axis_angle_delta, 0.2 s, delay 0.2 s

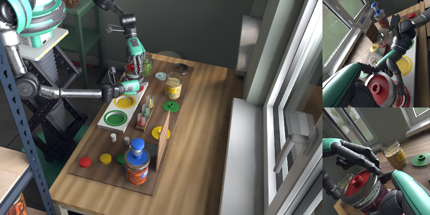R 422 88 84, -24 92 -31, 97 26 0, 74, tips 15 4 125, 24 93 126, 6 92 125, -10 43 56, -22 42 51. L 417 97 149, -1 0 -100, -67 74 0, 96, tips 15 11 123, 24 -105 124, 6 -106 125, -10 -40 65, -22 -40 59. Base. Camera 806 -1078 963, -14 74 -65, 97 25 7

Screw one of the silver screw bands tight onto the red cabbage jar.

right position: 0.0 0.0 0.0; gripper: 5.9; thumb: 0.0 3.3 -0.4; index: -0.1 -1.3 0.1; middle: 0.0 -1.8 -0.2; ring: 0.0 0.0 0.0; little: 0.1 0.0 0.0
left position: 0.0 -0.4 0.0; rotation: 0.00 -0.01 1.00 50.9; thumb: 0.0 0.0 0.0; index: 0.0 0.0 0.0; middle: 0.0 -0.1 0.0; ring: 0.0 0.0 0.0; little: 0.1 0.1 0.1
base: 0.0 0.0 0.0
